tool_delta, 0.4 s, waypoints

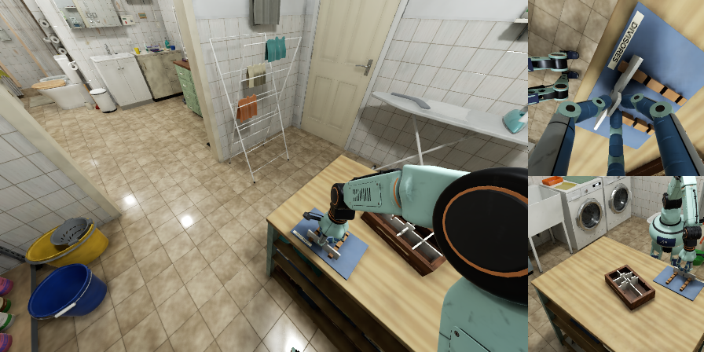R 231 631 309, 0 100 0, 72 1 69, 14, tips 0 -16 147, 14 8 147, -12 7 147. Base. Camera 702, 0 70 72, 100 0 0

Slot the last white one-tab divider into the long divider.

R500500500500500500486t500503499i492496500m508495500 B500500500
